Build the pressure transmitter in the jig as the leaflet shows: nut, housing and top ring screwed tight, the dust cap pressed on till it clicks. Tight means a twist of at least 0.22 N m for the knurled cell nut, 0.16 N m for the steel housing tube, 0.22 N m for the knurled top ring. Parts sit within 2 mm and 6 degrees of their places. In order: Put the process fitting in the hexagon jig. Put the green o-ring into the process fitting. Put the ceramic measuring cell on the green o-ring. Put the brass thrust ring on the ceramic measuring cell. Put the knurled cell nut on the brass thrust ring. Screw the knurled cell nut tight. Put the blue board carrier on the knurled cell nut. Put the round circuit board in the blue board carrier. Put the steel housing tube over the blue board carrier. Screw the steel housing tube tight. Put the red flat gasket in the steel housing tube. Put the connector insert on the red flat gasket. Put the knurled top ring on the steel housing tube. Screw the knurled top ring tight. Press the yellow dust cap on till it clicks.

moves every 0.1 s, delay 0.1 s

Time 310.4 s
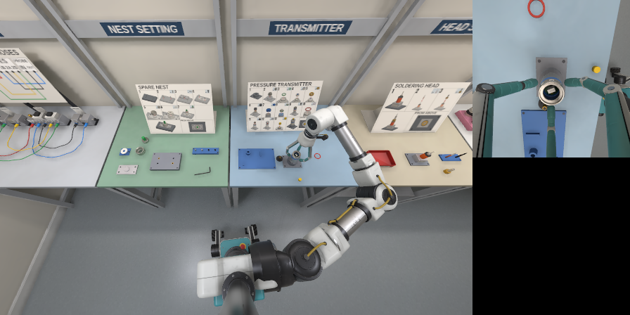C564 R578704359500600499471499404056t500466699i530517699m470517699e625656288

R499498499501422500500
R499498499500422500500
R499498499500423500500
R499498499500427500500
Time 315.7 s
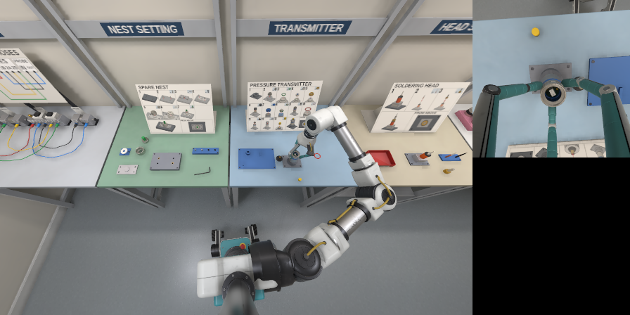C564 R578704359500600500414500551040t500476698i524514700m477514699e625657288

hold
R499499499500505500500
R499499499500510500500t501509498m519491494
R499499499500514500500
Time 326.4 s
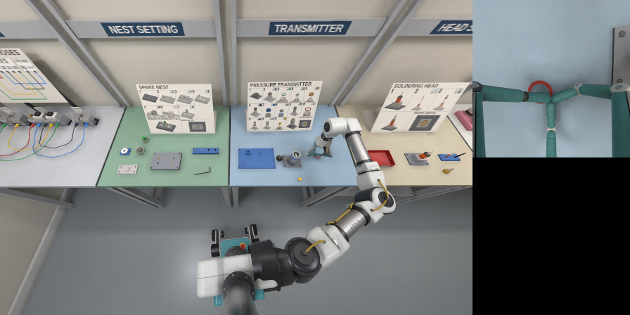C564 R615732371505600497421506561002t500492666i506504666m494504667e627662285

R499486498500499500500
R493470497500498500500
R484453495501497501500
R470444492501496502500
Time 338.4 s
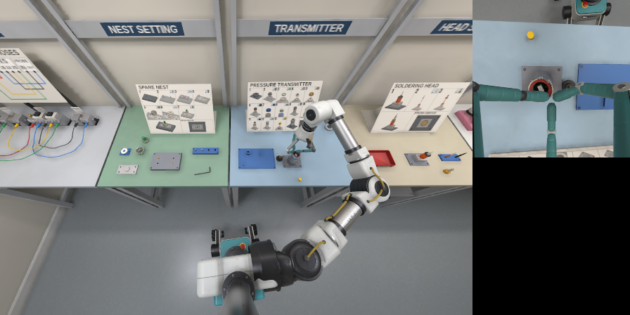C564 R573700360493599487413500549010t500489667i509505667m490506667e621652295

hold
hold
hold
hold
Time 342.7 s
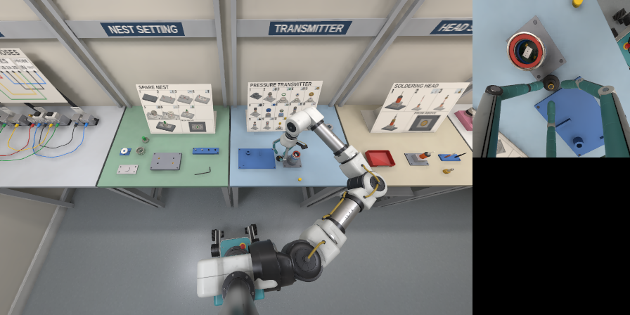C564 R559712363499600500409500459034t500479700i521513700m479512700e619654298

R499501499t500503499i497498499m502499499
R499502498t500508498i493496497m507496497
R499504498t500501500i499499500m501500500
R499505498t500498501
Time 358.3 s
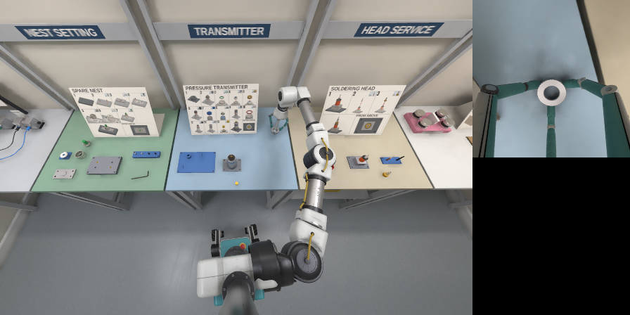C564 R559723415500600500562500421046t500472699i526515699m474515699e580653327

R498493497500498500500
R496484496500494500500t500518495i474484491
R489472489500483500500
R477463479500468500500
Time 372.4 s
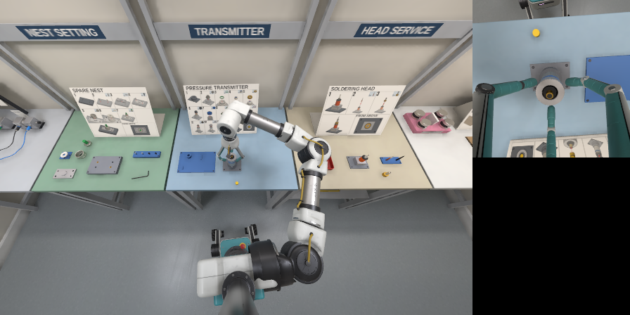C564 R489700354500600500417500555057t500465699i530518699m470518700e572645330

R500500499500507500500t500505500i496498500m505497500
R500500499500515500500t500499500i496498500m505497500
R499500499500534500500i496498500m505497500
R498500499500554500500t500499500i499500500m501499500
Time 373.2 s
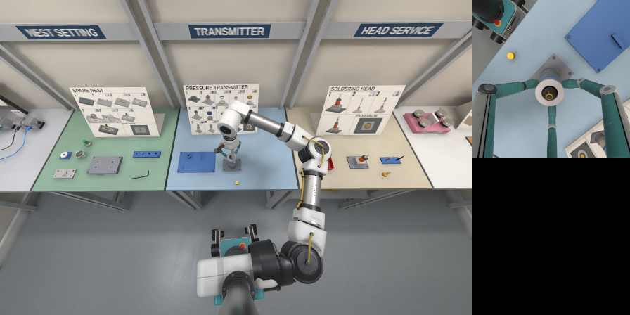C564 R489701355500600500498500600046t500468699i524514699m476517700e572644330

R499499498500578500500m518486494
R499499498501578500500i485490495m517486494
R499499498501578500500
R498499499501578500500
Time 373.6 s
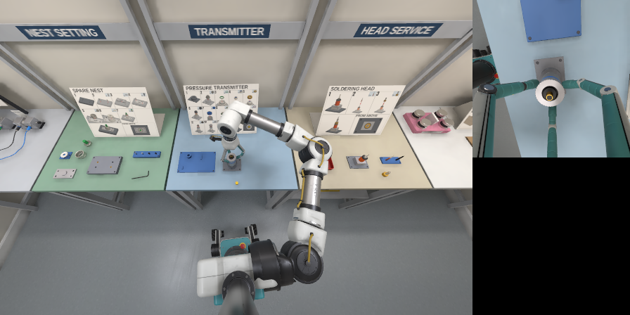C564 R489701354500600500575500566046t500469699i524515699m476517699e573643330

R498499499500579500500e502496499
R498499499500579500500
R498499499500578500500
R498499499501578500500
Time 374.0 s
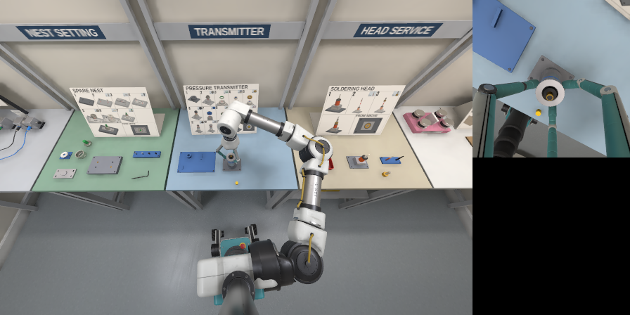C564 R489701354501600500599499483046t500469699i524515699m476517699e572642330

R498499499501578500500
R498499499501578500500
R498499500501578500500
R498499500501579500500
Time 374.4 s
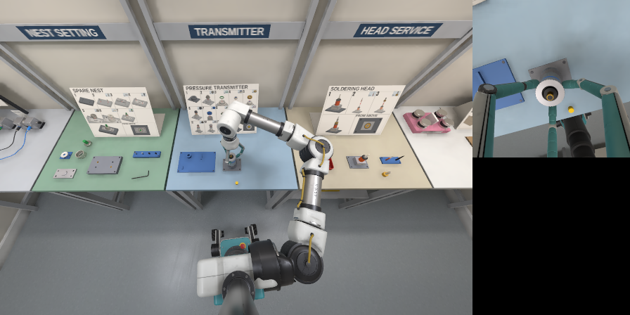C564 R489701354501600500550500413046t500469699i524515699m476517699e572641330

R499499500501579500500e502495499
R499499500501579500500i484490495m516485494
R499499500501578500500
R499499500501578501500
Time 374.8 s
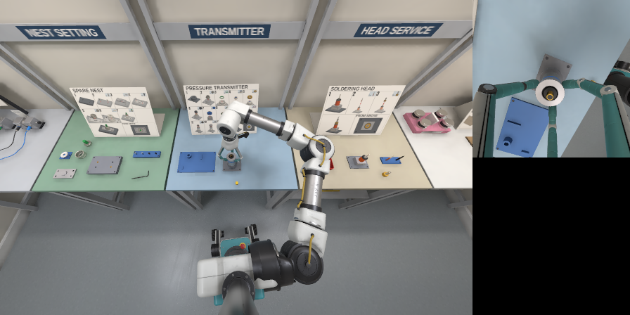C564 R489701354501600500465500406046t500469699i524514699m477516699e573639329

R499499500501578501500
R500499499500578500500
R500499499500578500500
R499499500500575500500
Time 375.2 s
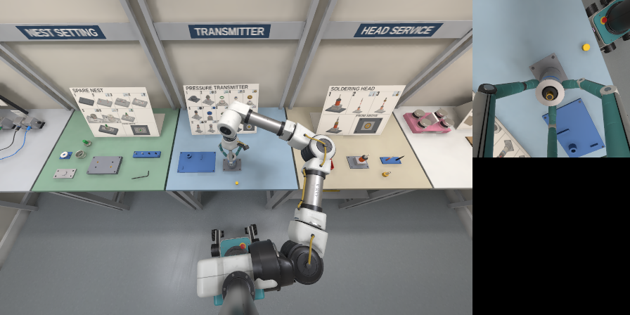C564 R489701354500600500405500467046t500469699i524514699m476516699e573639329

R499499499501554500500e501495499
R499498499500531500500
hold
R499499499500504500500
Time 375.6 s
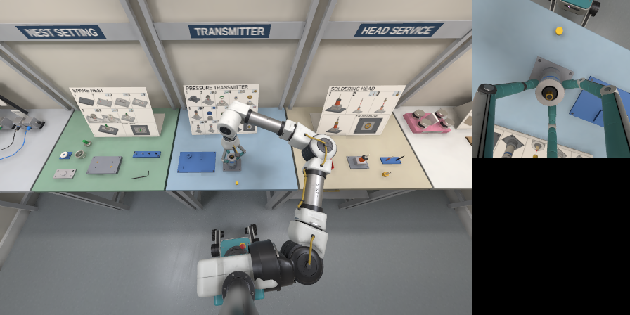C564 R489701354500600500401500514046t500468699i524514699m476516699e573637329

hold
hold
Rt500507499i492495498m508492498
R500498499500498500500t500501500i500500501m500500501
R500498499500494500500t500499500i501501500m499500500
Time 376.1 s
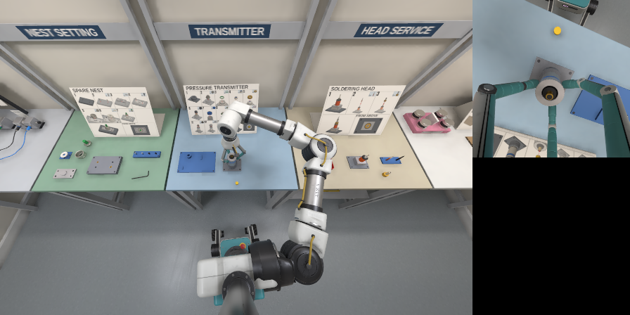C564 R489701354500600500401500514048t500468699i525515699m476517700e573637329

R500499499500487500500t500499500i501501500m499501500
R499499499500468500500t500498500i501500499m498501499
R499499499500447500500t500497500i502500500
R499498499500432500500i502500500m497501500
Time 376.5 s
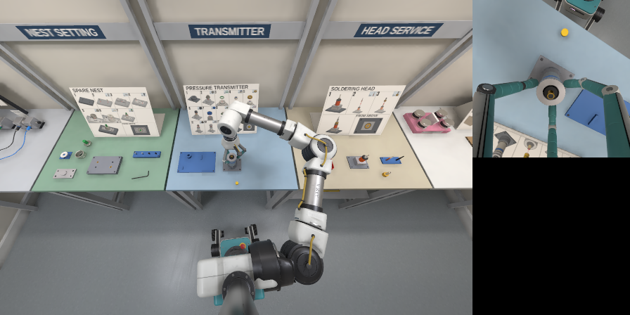C564 R489701354500600500401500484053t500465699i527517699m474518699e574638329

R499498499500425500500t500500499i502500500m498501500
R499498499500423500500t500501500
R499499499501422500500
R499499499501421500500i501501500m498501500
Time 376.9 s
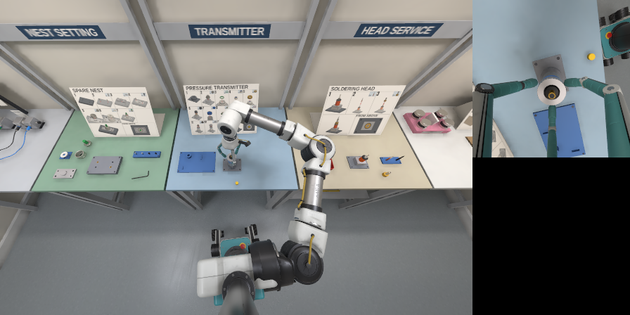C564 R489701354500600500447500415055t500465699i529517699m472519699e573640329

R499498499500421500500t500499500i501501500e501502500
R499498498500421500500i501501500m498500500
R499498498500422500500
R499499498500422500500i501500500m499499500
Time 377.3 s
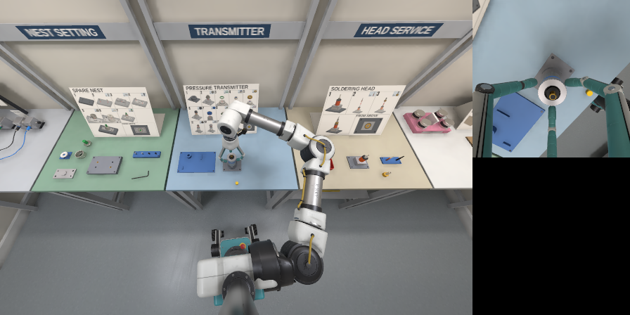C564 R489700354500600500532500405058t500464699i530518699m470519699e573640329

R499499499500422500500
R499499499500421500500
R499499499500421500500m499500500
R499499499500421500500i501501500
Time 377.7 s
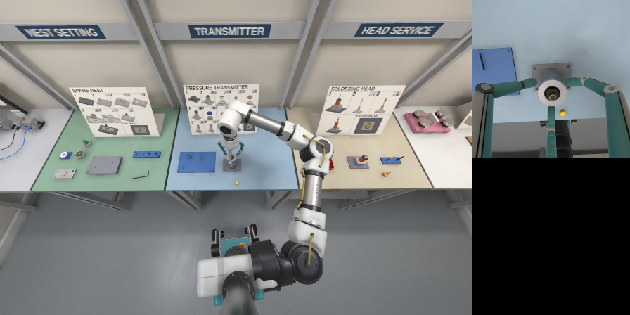C564 R489700354500600500594500465059t500464699i531518699m469518699e573642329

R499499499500422500500
R499499499500422500500e503501499
R499499499500422500500
R499499499500421500500
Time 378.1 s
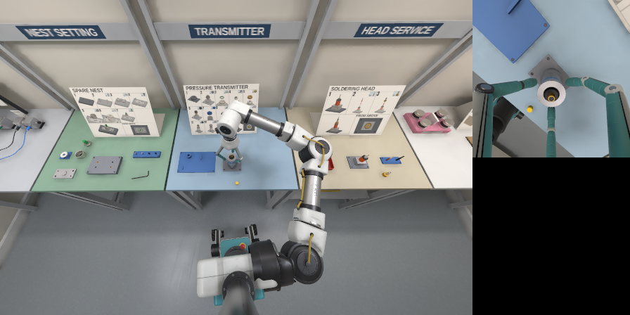C564 R489701354500600500587500550060t500464699i531518699m469518699e573643330

R499499499500421500500
R499499499500421500500
R499498499500422500500
R500499498500422500500
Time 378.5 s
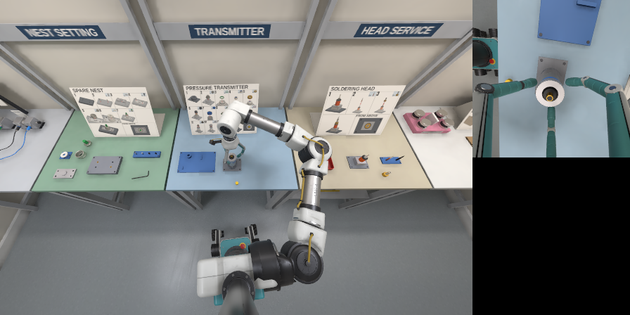C564 R489701354500600500516500599060t500464699i531518699m469518699e572644330

R500499498500422500500
R500499499500421500500
R499499499500425500500
R499499499500446500500
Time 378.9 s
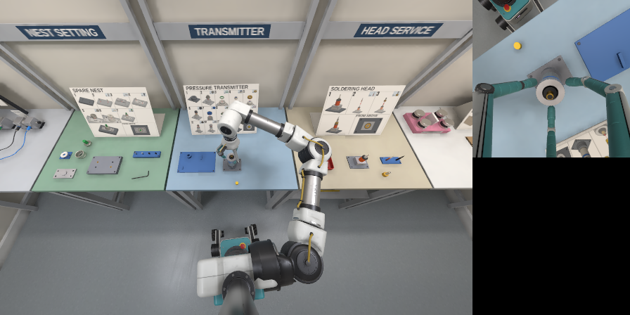C564 R489701354500600500434500575060t500464699i531518699m469518699e573645330

R499499499500470499500
hold
hold
R499499499500499500500
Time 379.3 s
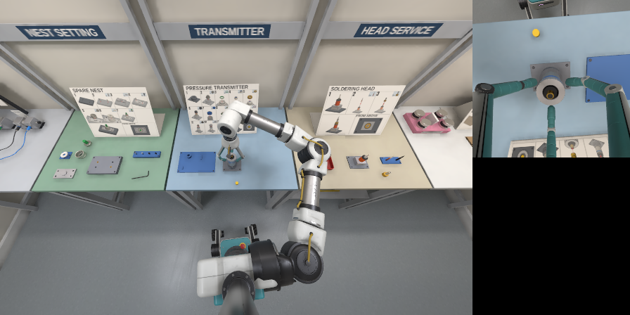C564 R489701354500600500417500556060t500464699i531518699m469518699e572645330

hold
hold
R498499498500501500500t500504500i496498500m504497500
R498499498500503500500
R498499498500508500500t500504500i496498500m504497500
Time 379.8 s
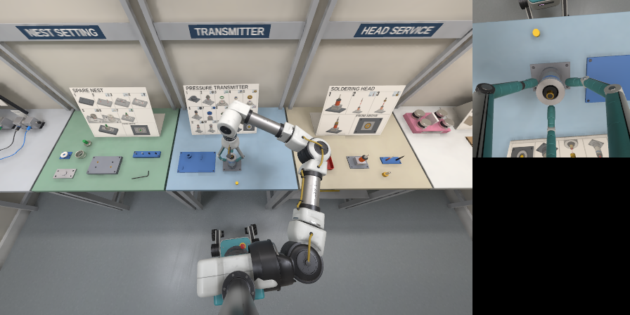C564 R489701354500600500417500556053t500467699i529517699m471516699e572645330

R499499498500515500500t500499500i496498500m504498500
R499499499500534500500i496498500m504498500e503497499
R499500499500554500500i496498500m501500500
R499500499500569500500i496497500
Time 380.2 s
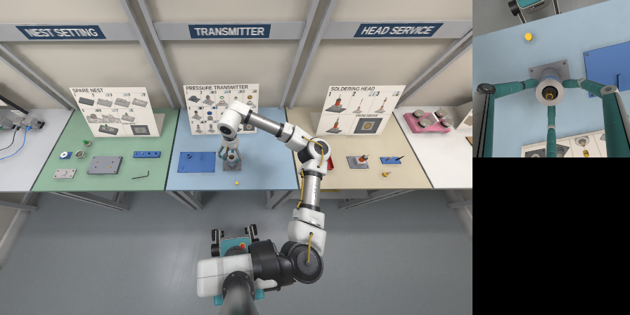C564 R489701354500600500439500579050t500466699i525515699m474516700e572644330

R500500498500575500500t500503500i497498499m504496499
R500500498500577500500t500508499i491495498m511492497
R500499498500578500500t500513497i484492495m518488494
R499499498500578500500t500513497i483491495m519487494
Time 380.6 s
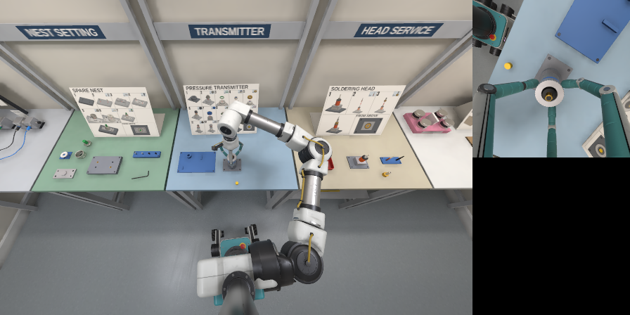C564 R489701354500600500520500598046t500468699i524513699m475517699e573644330

R499499498500578500500
R499499498500578500500t500511498i483491495
R499499498500578500500e502496499
R498499498500578500500
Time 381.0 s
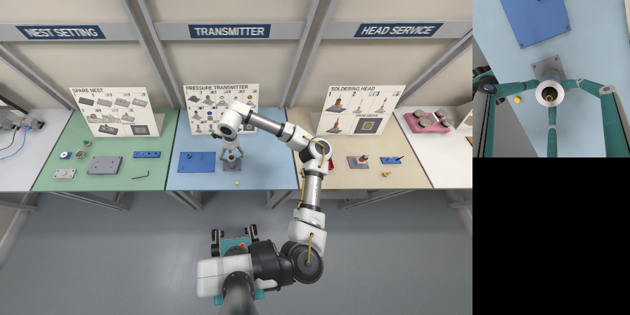C564 R489701354500600500583500556046t500469699i524513699m475517699e573644329

R498499498500578500500
R498499499500578500500
R498499499500579500500
R498499499500579500500
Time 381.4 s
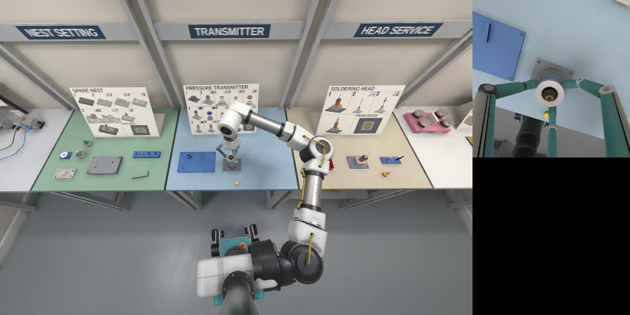C564 R489701354500600500592500462046t500469699i524513699m475517699e573642329

R498499499500578500500
R498499499500578500500
R498499499500578500500i482493495e502495499
R498499499500578500500
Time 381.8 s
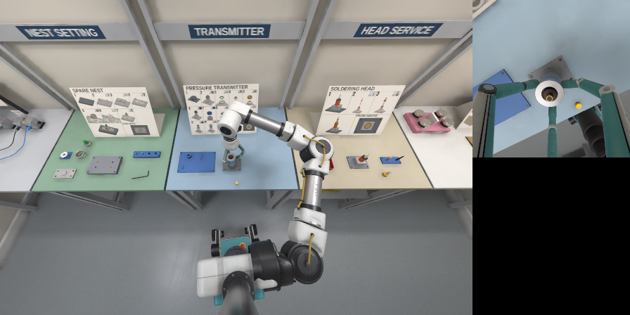C564 R489701354500600500529500404046t500469699i524513699m475517699e573641329

R498499499500579500500
R498499499500579500500
R498499500500579500500
R498499500501578500500
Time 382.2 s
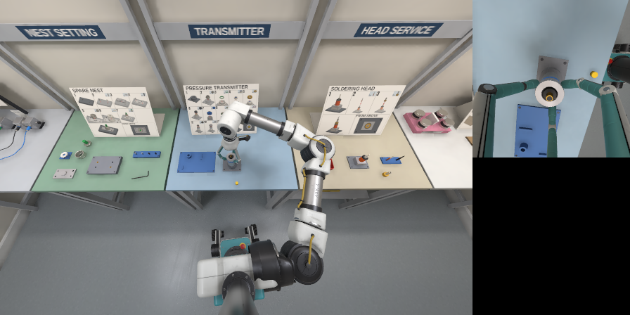C564 R489701354500600500444500417046t500469699i523513699m475517699e573640329

R498499500501578500500
R499499499501578500500
R499499499500574500500
R499499499500554501500
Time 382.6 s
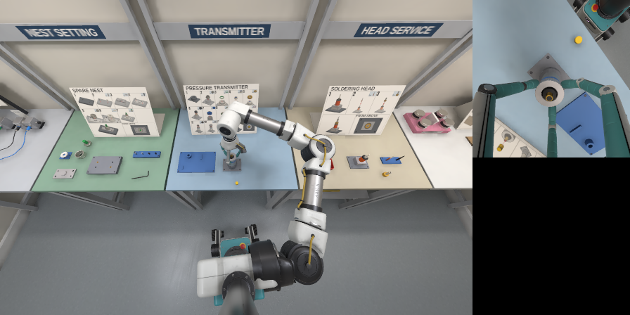C564 R489701354500600500402500479046t500469699i523513699m475517699e573639329

R499499500
hold
R499499499500504500500
hold
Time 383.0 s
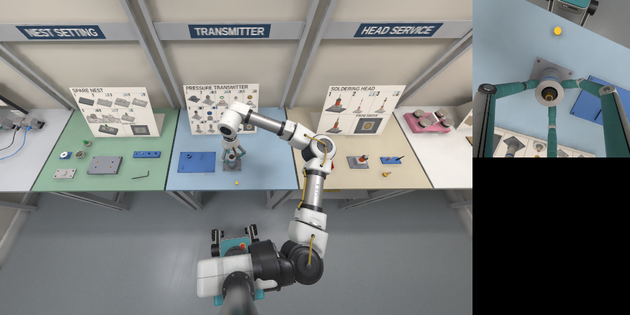C564 R489701354500600500401500515046t500469699i523513699m475517699e573638329

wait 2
Rt500506499i491496498m509493498
R499499499501498500500t500500499i500500501m500500501
R499499500501495500500t500499500i501501500m499500500
R499499500500488500500t500499500i501501500m499501500e502498499
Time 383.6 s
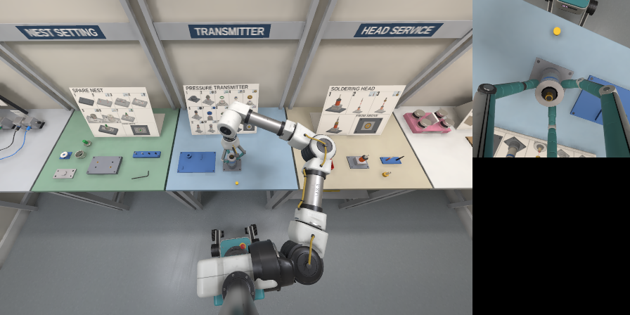C564 R489701354500600500401500514048t500467698i525514700m474517700e573638329

R499499499500469500500t500498500i501501499m498501499
R499498499500449500500t500498500i501501499
R500499498500435500500t500497500i502501499m497502500
R500498499500429500500t500498500
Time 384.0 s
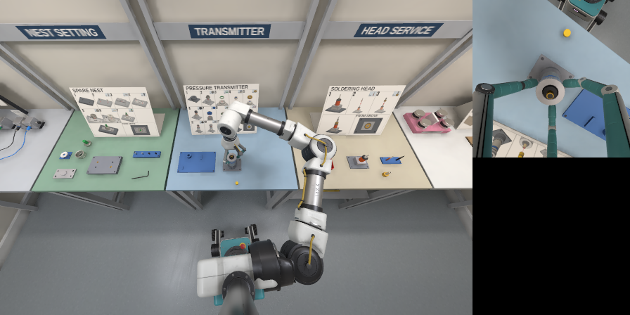C564 R489701354500600500403500477054t500465699i527516699m472518699e573638329

R499498499500427500500t500501500i501500500
R499498499501426500500t500501501i503502501m498500500
R499499499501426500500
R499499499501426500500i502501500
